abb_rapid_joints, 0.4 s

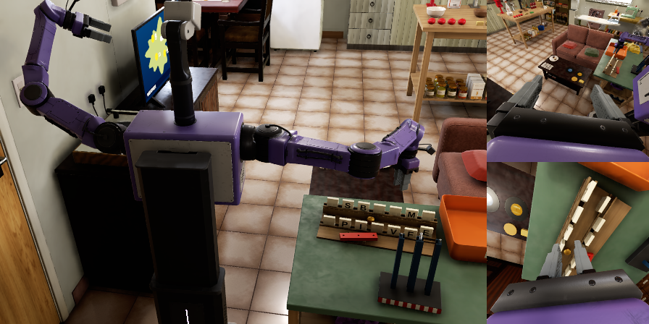R joints 88 112 83 84 -58 -97 -114, 266 -705 175, 0 1 -100, -90 -44 -1, 27. L joints 148 71 70 70 117 110 -90, 480 378 652, 37 -82 -43, -93 -34 -13, 94. Torso joints 819. Base. Camera -1214 -348 1148, 85 12 -52, 12 -99 -3
T_ROB_R: MoveAbsJ [88.1,112.3,82.9,84.5,-58.2,-97.5,-114.4], vmax, fine, tool0;
T_ROB_R: g_MoveTo 26.7;
T_ROB_L: MoveAbsJ [147.6,70.6,69.6,70.0,116.6,110.1,-90.5], vmax, fine, tool0;
T_ROB_L: g_MoveTo 94.0;
Set_torso [819.4];
Set_base [0.0,0.0,0.0];

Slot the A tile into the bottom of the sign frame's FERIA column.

T_ROB_R: MoveAbsJ [87.2,98.9,71.3,53.2,-50.3,-87.2,-110.6], vmax, fine, tool0;
T_ROB_L: MoveAbsJ [147.5,70.5,69.6,70.0,116.6,110.1,-90.5], vmax, fine, tool0;
